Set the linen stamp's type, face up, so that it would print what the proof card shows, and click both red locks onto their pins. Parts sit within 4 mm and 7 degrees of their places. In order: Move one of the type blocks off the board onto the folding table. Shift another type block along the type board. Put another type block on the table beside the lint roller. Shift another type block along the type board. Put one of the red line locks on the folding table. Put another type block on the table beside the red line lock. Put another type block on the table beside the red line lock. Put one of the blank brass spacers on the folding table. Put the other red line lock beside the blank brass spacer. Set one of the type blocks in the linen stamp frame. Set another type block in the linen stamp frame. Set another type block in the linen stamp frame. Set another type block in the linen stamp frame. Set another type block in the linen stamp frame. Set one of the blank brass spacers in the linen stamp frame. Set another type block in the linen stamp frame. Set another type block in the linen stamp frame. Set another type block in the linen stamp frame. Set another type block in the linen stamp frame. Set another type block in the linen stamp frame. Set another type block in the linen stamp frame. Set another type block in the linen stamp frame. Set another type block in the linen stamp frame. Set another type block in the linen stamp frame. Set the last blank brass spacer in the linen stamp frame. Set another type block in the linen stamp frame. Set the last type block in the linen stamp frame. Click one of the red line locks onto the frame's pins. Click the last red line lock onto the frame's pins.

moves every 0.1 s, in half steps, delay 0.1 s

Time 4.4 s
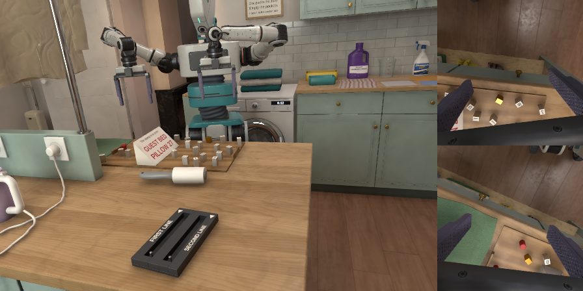C520 R399566608500600500600500497128e362487673 L496563589500600500600500497128e567503613

hold
L502500502
L509500502
L524500507
L546500515
L564500521
L574500523
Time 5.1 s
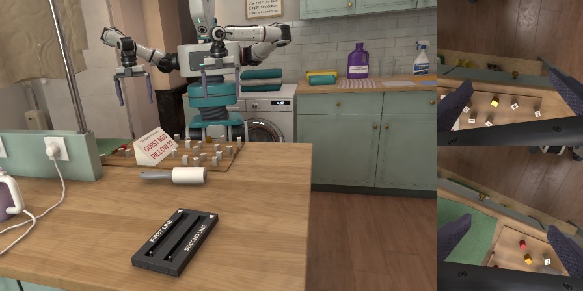C520 R398566608500600500600500497128e362487673 L501563591500600500600500497128e572503615

L564500521
L544500515
L522500508
hold
hold
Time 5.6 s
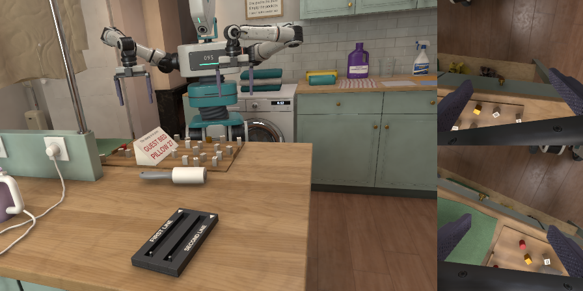C520 R399566608500600500600500497128e362487673 L515563595499600500600501497128e586505621

L500500500
B502500496
B507500487
L500500498 B515500474
R498502498 L497500497 B522499461
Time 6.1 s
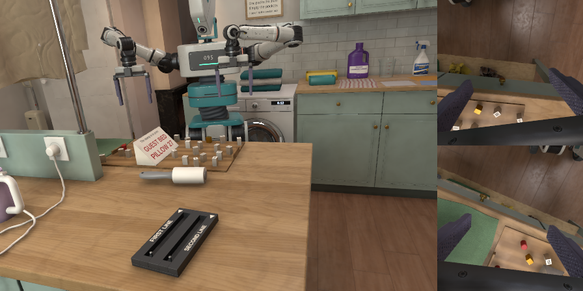C520 R396565609500600500600500494128e361487675 L513563593500600500600500494128e582505614

B529499450
B534498441
R498500500 B537498434
L498502498 B540497429
B542497426
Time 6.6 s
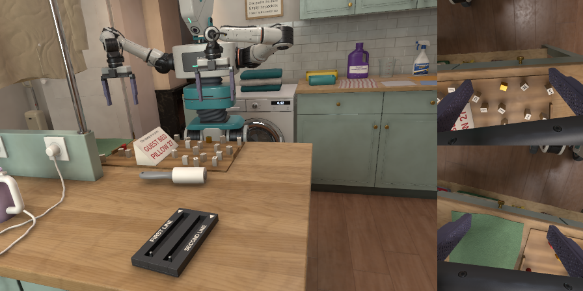C520 R379566612500600500597500475128e357488683 L490563574500600500597500476128e564505584

B542497426
B540497428
B538498432
R500500502 B534498439
B529498448
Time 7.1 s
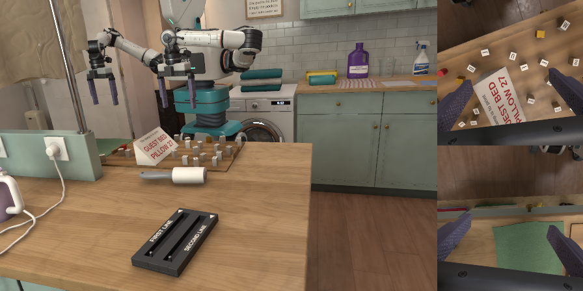C520 R355566623500600500586500450128e354488698 L452563556500600500587500450128e526505545

B523499459
L502498502 B517500470
R504498499 B510500483
R503498497 L504498499
hold
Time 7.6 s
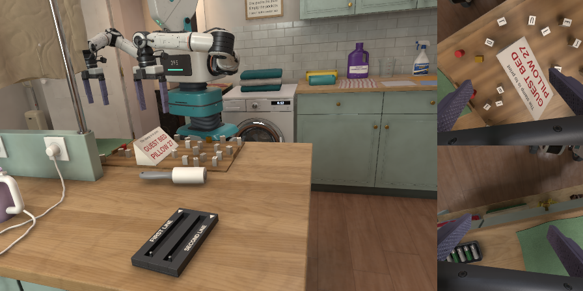C520 R344566631500600500578500438128e354488705 L431563551500600500579500438128e502505530

hold
hold
hold
L493508495500510500460
L484518491500524500460
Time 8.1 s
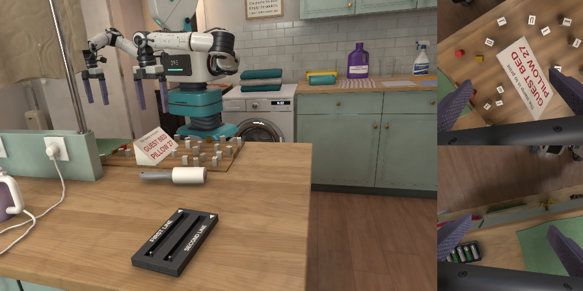C520 R345566631500600500579500438128e354487705 L431563551500600500579500438128e503505530

L466532483500546500460
L451544473500568500500
L440554468500584500500
L433556465498592500500e446532505
L431542462498596502500e441524510
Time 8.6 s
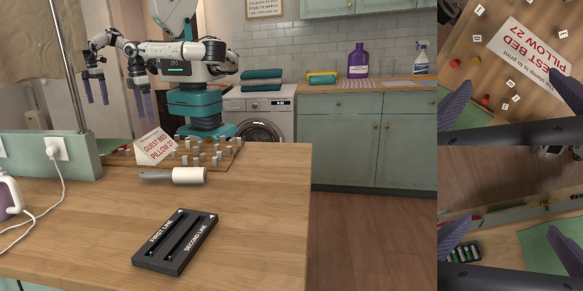C520 R345566631500600500579500438128e354487705 L421573546501600501539501408128e494512530

L433522463498594502460e442518514
L442512467498582502460e450508517
L451516473498568502460
L468548482498544502460
L484578491498524500460
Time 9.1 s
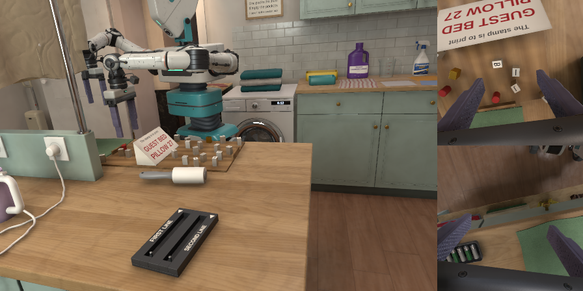C520 R345566631500600500579500438128e354488705 L404580537501600501461501408082e479517534

L495560495498510500467
hold
hold
hold
hold
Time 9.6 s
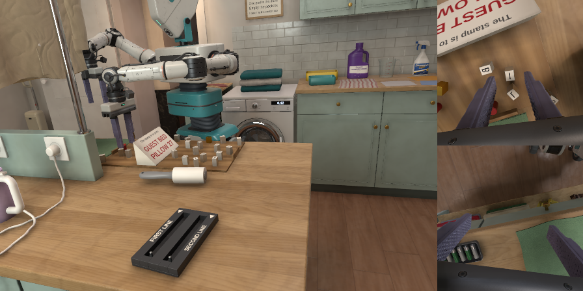C520 R345566631500600500579500438128e354488705 L402591535500600500451500413048e477523534

L500500500
hold
hold
L502516500
L502530500
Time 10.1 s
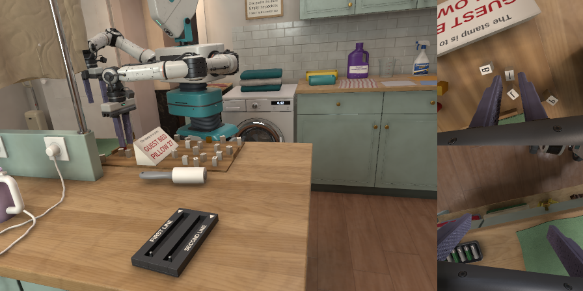C520 R345566631500600500579500438128e354488705 L402591535500600500451500413027e477523534

L502536500
L500532500
L500522500
L500512500
hold
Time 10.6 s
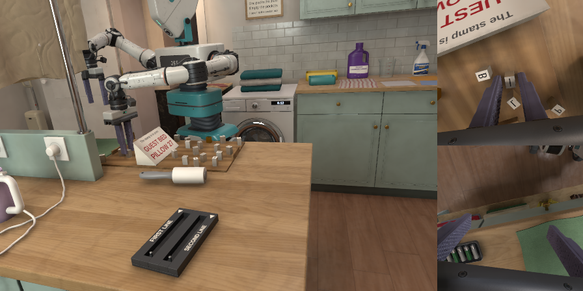C520 R345566631500600500579500438128e354488705 L402599535500600500451500413027e477527534

hold
L500500500500500500473
hold
hold
hold
hold
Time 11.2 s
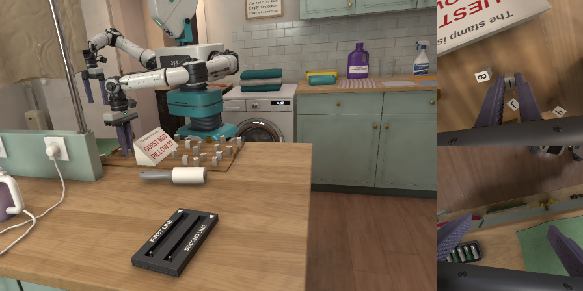C520 R345566631500600500579500438128e354488705 L402600535500600500451500413015e477527534

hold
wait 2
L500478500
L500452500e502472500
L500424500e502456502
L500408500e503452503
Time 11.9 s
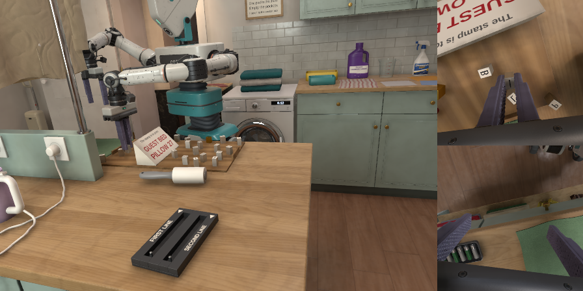C520 R345566631500600500579500438128e353487705 L402590535500600500451500413015e477522534

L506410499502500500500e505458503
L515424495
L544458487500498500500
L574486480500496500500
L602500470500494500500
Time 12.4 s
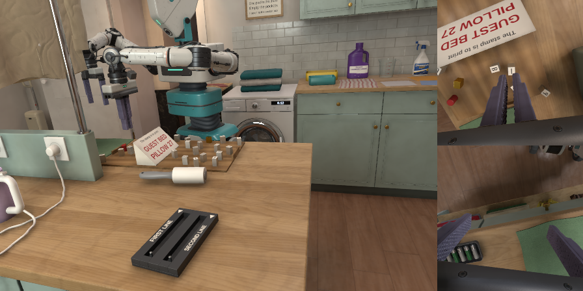C520 R345566631500600500579500438128e354487705 L409574534500600500452500412000e482515533

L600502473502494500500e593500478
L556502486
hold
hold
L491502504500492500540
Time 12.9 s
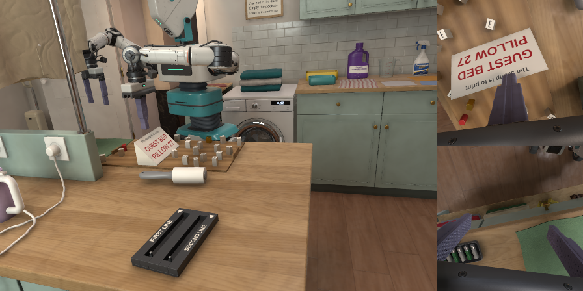C520 R345566631500600500579500438128e353487705 L425575529499600500455500411000e500515528

L480504512500482500540
L456506524500468500540
L437510532500456498540
L430510537500450498521
L434510536500452500500
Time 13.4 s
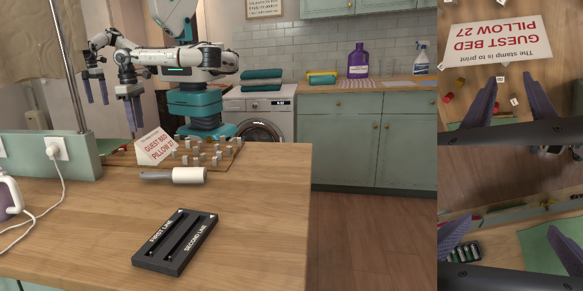C520 R345566631500600500579500438128e353487705 L414576535500600500481500402046e491515530

L450508527498464500500
L470506514498478500500e470494513
L485502507500488502500
L497500503500496502500
L500500500
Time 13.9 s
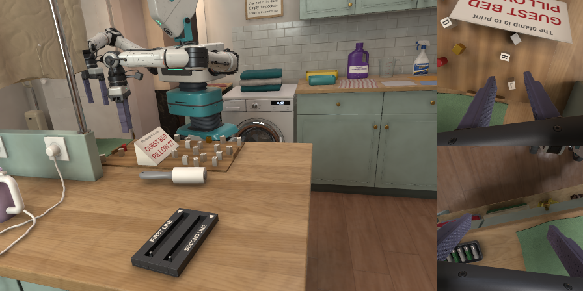C520 R345566631500600500579500438128e353487705 L405578540500600500506500400046e479515534

hold
L500500500500502500492
L506502499500506500500
L516506497500512500500
L527516494500520500500
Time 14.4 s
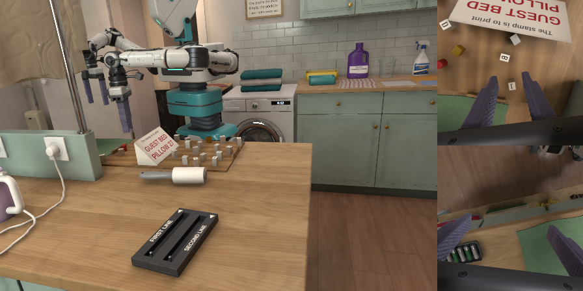C520 R345566631500600500579500438128e353487705 L405578540500600500502500400038e480515534

L539524490500528500500
L544532487502532500500
L544536487502530500500
L536538488500522500500
L525538493500516500500
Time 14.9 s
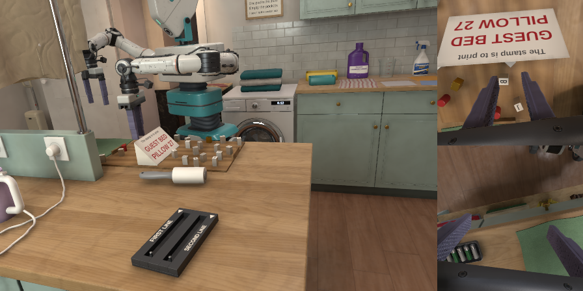C520 R345566631500600500579500438128e353487705 L416586537500600500477500403038e490519529

L515540495
L507538496e508508498
L504540499e504508499
L502540500e500520498
Re498496500 L500530500e498516500
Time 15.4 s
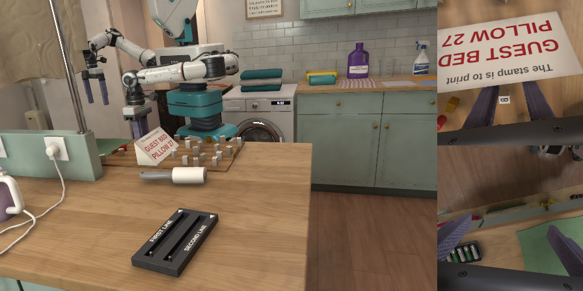C520 R345566631500600500579500438128e354488705 L419597536500600500472500404038e494523528

L500516500
L500506500
hold
L500500500500500500462
L500500500
hold
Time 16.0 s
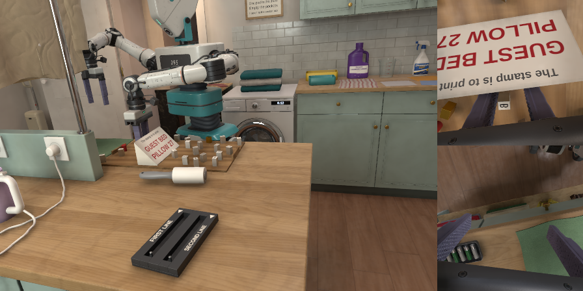C520 R345566631500600500579500438128e353487705 L419600536500600500472500404038e494526528

hold
hold
hold
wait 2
L496492501
L494482501
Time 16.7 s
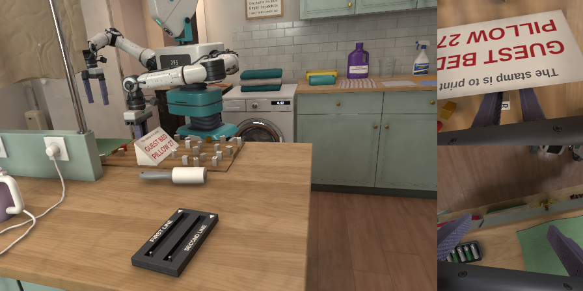C520 R345566631500600500579500438128e353487705 L419600536500600500472500404024e493526528

L492466502
L491456504
L495450503
L498446500
L500430500
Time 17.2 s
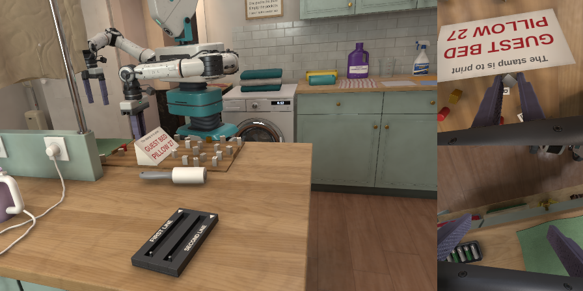C520 R345566631500600500579500438128e353487705 L417588536500600500472500404024e492521529

L500416500e499454506
L502436500e497466505
L506468499500498498500e504488501
L524490489500492500500e522498495
L550498477500486500500e551498491
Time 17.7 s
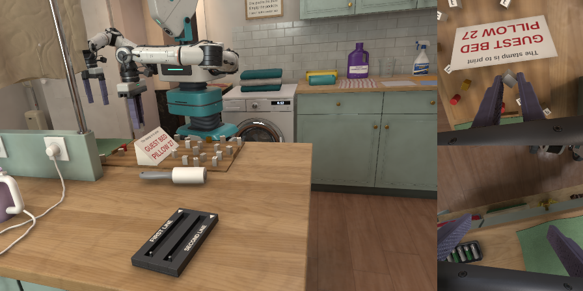C520 R345566631500600500579500438128e353487705 L418574536500600500473500404024e492514530

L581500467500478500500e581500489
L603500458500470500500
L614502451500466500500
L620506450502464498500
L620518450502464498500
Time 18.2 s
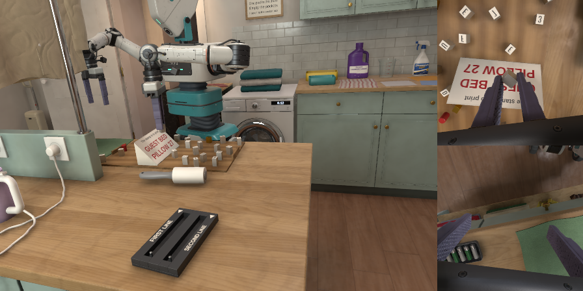C520 R345566631500600500579500438128e353487705 L444575525499600500499500400024e516516528

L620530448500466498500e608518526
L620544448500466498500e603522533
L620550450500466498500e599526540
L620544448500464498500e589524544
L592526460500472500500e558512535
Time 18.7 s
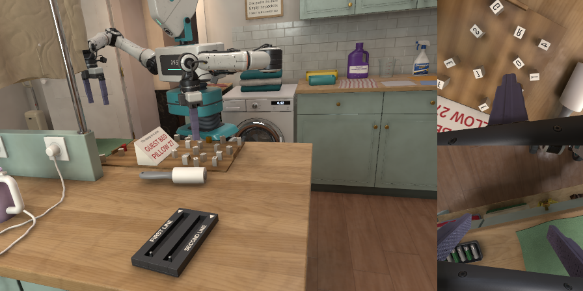C520 R345566631500600500579500438128e353487705 L477585511500600500532500405000e545522535

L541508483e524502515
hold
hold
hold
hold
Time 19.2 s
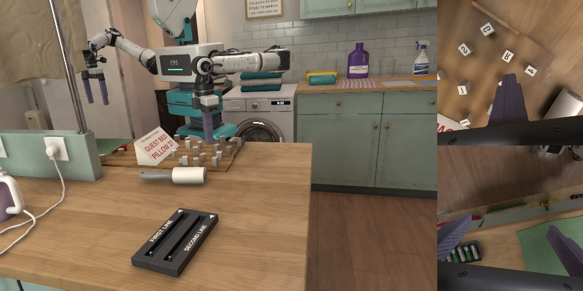C520 R345566631500600500579500438128e353487705 L485587507500600500540500408000e553523540

L492502502500490500540
L480504504500478500540
L465506507500460500540
L449508509500442500533
L433510512500426500500
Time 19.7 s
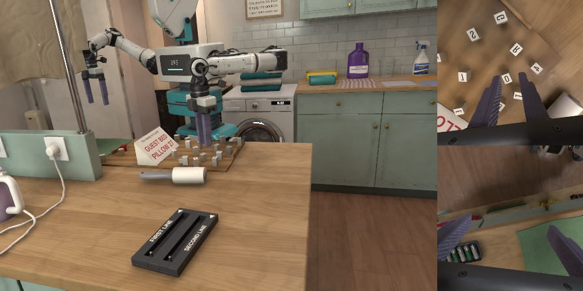C520 R345566631500600500579500438128e353487705 L480588508500600500560500420040e550523538

L426512516500418500500
L430512515500422500500e444492475
L441510512500434500500
L461506508498454500500
L478504505500472502500
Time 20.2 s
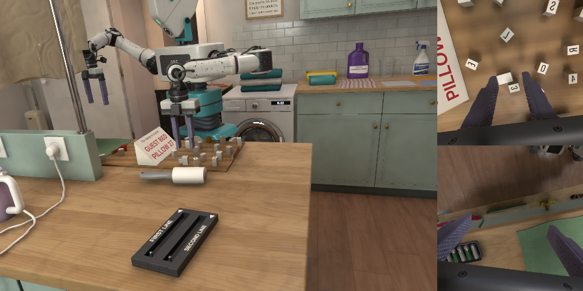C520 R345566631500600500579500438128e353487705 L462591512501600500597499475041e535522531

L490502502500488502500
hold
hold
hold
L500506500500498500500
L498516500
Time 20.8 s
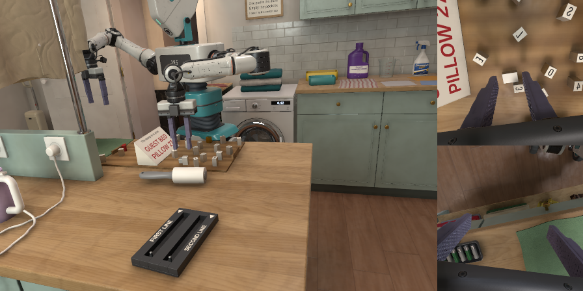C520 R345566631500600500579500438128e353487705 L460592512500600500599500483041e533522530

L498530500500498500500
L500540500
L500542500
L500536500
L500524500
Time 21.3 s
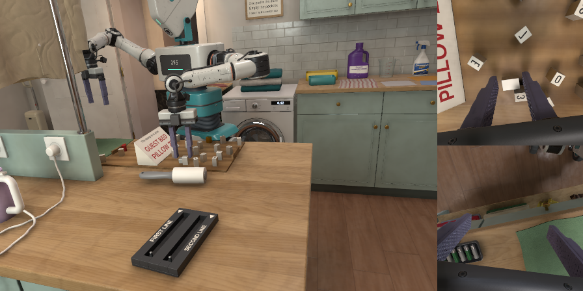C520 R345566631500600500579500438128e353487705 L460601512500600500599500484041e533525530

L500512500
L500504500
hold
L500500500500500500460
hold
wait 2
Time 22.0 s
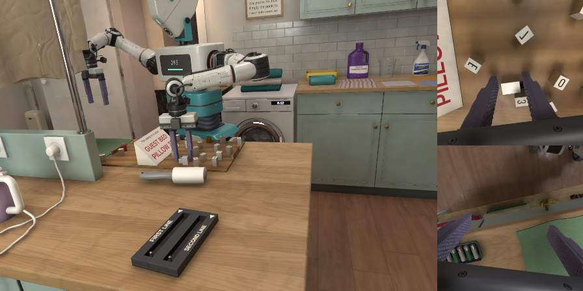C520 R345566631500600500579500438128e353487705 L460603512500600500599500484041e532527530

hold
hold
hold
hold
L500480500
L504458499
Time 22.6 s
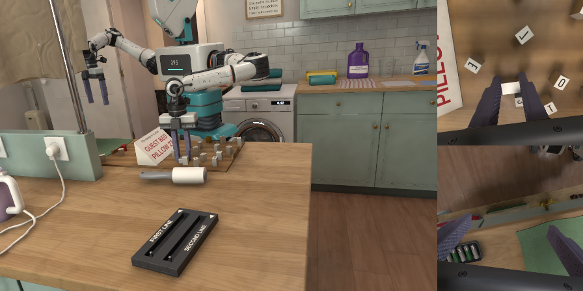C520 R345566631500600500579500438128e353487705 L460603513500600500599500484029e532527530

L521444493
L543446489500498500500
L571466479500496500500e558486524
L599490473500496500500
L614500470500496500500
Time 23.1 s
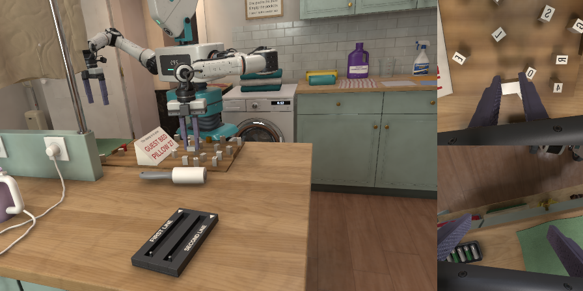C520 R345566631500600500579500438128e353487705 L472591509499600500599500486029e541523533

L622502466502494498500
L624500466502494498500
L622500466500494498500
L616500467
L604504470500496500500
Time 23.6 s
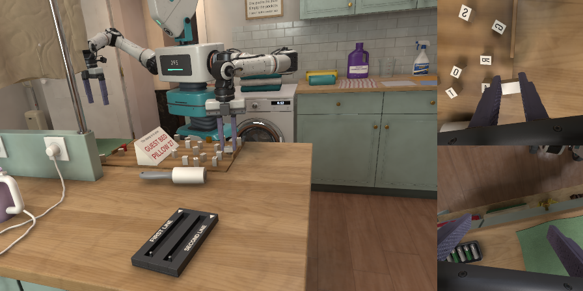C520 R345566631500600500579500438128e353487705 L505591500500600500600500491029e562526546

L575528478
L546554486500498498500
L521560493
L506550499
L500530500
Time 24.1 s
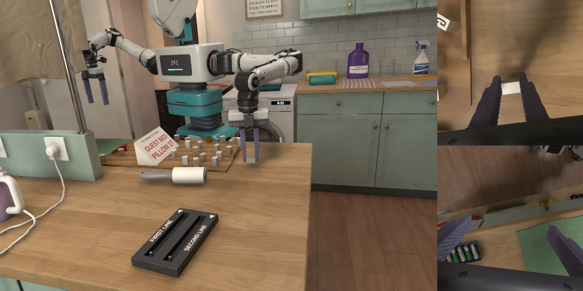C520 R345566631500600500579500438128e353487705 L520602495500600501600500493029e568527553

L498514500498500500512
L498506500
hold
hold
hold
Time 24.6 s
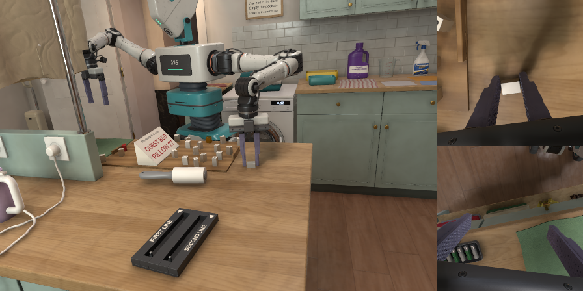C520 R345566631500600500579500438128e353487705 L520605495500600500600500493041e568528553

hold
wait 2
L500480500
L500458500500500500492
L500438500501506504500
L500430498502514508500
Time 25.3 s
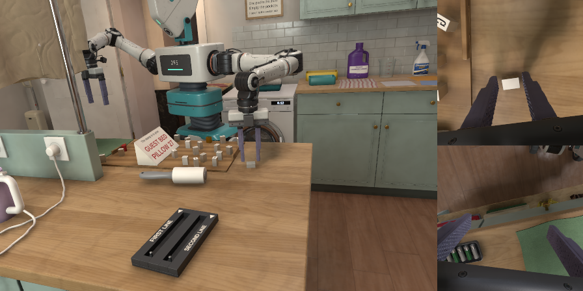C520 R345566631500600500579500438128e353487705 L520599495500600500600500492041e568527553

L502450498499528515500
L502478498498544521500
L500494498496558528500
L499498496491564533500
Re500500498 L499500496485566536500e518512527
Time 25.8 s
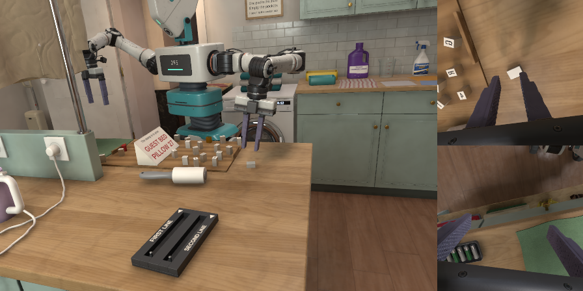C520 R345566631500600500579500438128e353487705 L520590495480598501587518455033e571527557

L499500496481566537500
L497500497477564536500
L500502498473562534500
L500502498469562535500
L502500498465558536500
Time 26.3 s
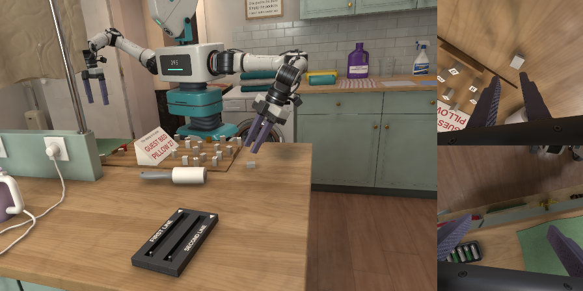C520 R345566631500600500579500438128e353487705 L520590494450586503537525411033e575529563

L499502496464552534500
L499504496467544529500
L500510498474530520500
L500514500482518512500
L500510500
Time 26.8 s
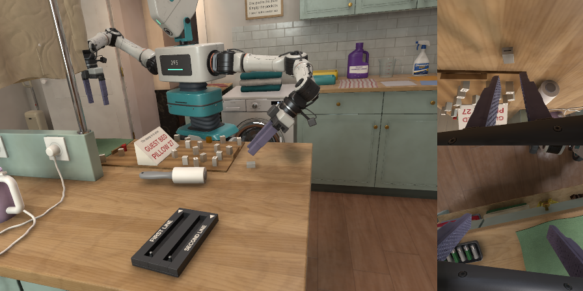C520 R345566631500600500579500438128e353487705 L520592493430571505494501400033e576530563

L500504500498502502500
L500502500
hold
hold
L502506500
L502516500
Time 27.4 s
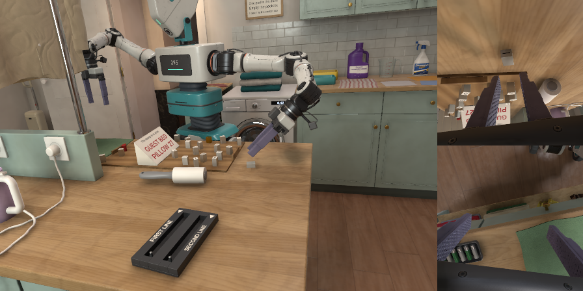C520 R345566631500600500579500438128e353487705 L520593493429570505493500400033e575530563

L502528500
L500534500
L500536500
L500532500
L500520500
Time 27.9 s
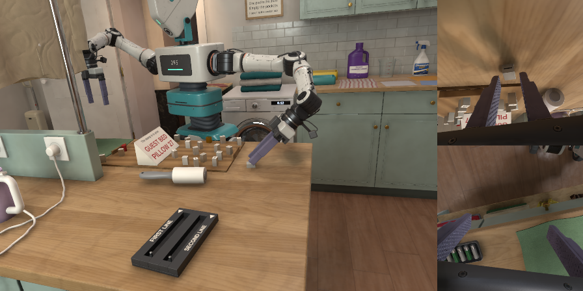C520 R345566631500600500579500438128e353487705 L520601493429570505493500400033e574530561

L500510500
hold
L500502500
L500502500500502500467
hold
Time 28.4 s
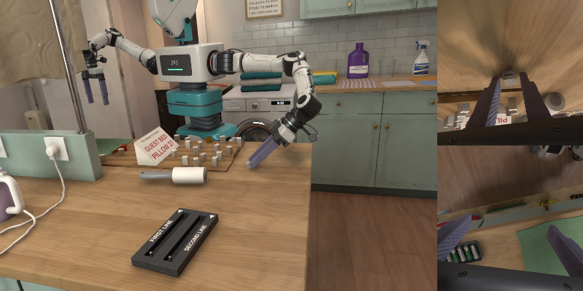C520 R345566631500600500579500438128e353487705 L520603493429570505493500400033e573530560

hold
hold
hold
hold
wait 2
L500480500500500498500
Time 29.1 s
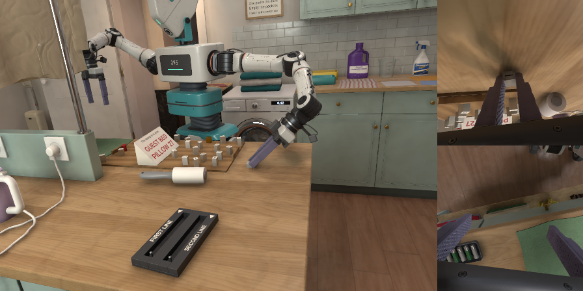C520 R345566631500600500579500438128e353487705 L520603493429570506492500400019e573530560

L500456500499500496500
L498432500500500490500e513506522
L498420500500500482500e510506518
L498446500498500472500
L500480500498500462500
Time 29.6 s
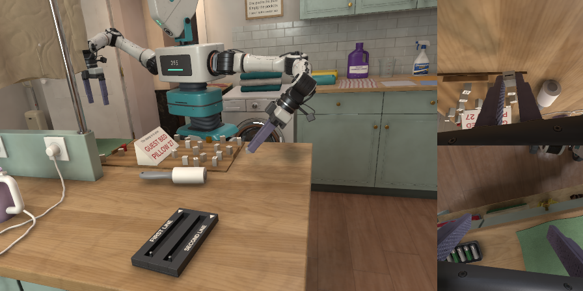C520 R345565631500600500579500438128e353487705 L520588493440580504492500400019e576531564

L498498500497500458500
L498500500497500456500
L500500500497500456500
L500500498497500456500
L498500498497500456500
